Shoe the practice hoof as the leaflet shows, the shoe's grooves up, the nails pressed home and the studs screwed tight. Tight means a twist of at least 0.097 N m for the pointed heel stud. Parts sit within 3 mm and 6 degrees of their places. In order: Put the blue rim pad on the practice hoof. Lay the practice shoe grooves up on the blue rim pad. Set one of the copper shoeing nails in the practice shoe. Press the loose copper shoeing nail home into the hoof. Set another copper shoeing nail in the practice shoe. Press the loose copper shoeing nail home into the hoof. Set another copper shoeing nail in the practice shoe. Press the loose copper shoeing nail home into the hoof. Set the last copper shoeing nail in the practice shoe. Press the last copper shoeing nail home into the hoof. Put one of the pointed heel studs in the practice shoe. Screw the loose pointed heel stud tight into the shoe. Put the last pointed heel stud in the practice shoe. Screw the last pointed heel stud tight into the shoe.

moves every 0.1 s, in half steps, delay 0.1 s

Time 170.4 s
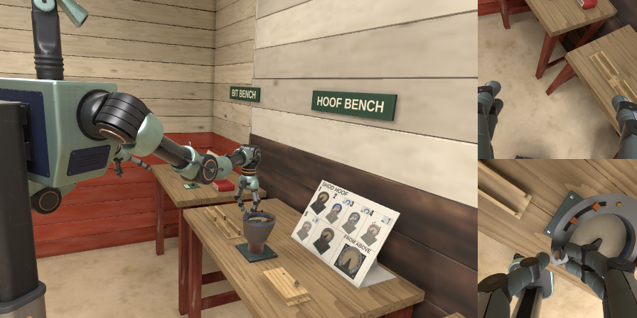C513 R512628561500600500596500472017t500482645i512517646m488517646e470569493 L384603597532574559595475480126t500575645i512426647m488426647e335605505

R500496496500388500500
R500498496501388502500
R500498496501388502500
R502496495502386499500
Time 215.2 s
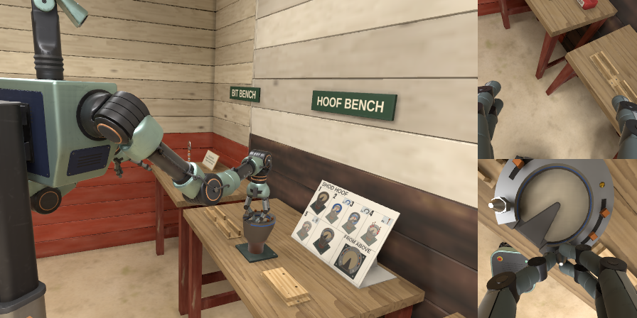C513 R521629542499600500591501459001t500491645i512510647m488509647e476580477 L384603597532574559595475480126t500575645i512426647m488426647e335605505

R502498499500608500500
R502498499500610500500
R501498497500610500500
R501498497500610500500
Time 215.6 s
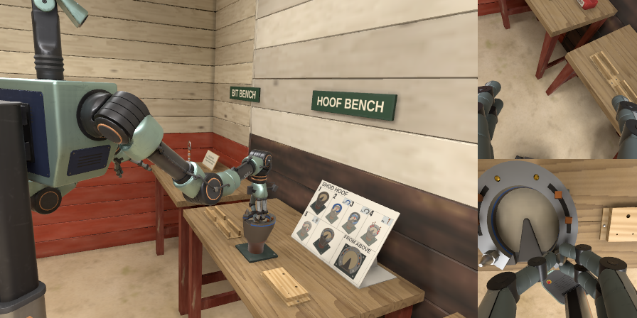C513 R522629542500600500536500407001t500491645i512510647m488509647e476580478 L384603597532574559595475480126t500575645i512426647m488426647e335605505

R501498497500610500500
R500498496500590500500
R500498496500546500500
R498498496
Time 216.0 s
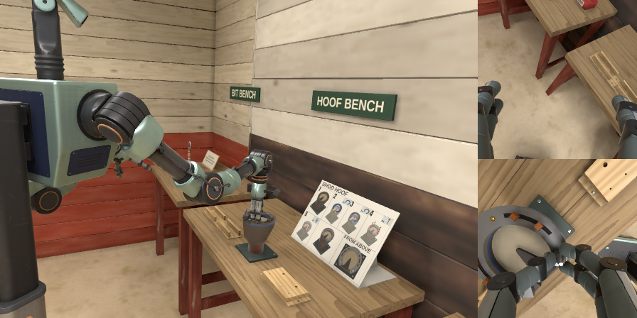C513 R523629542500600500465500406001t500491645i512510647m488509647e476579478 L384603597532574559595475480126t500575645i512426647m488426647e335605505

hold
hold
R498496496500498500500t500510496i500493497m500492497
R498492496500496500500t500499500i500499500m500499500
R498490496500492500500t500499500i500501500m500502500
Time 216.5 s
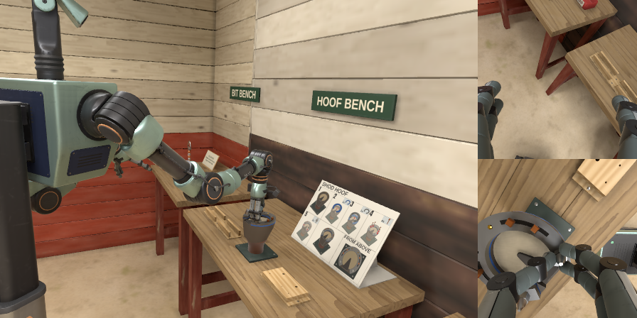C513 R523629542500600500459500409002t500490646i512510647m488509647e476579478 L384603597532574559595475480126t500575645i512426647m488426647e335605505

R498490496500482500500t500498500i500503500m500503500
R496492497500446500500t500498499i500504499m500504499
R495494498500410500500t500494499i500506499m500507499
R495498498500390500500i500504500m500506500
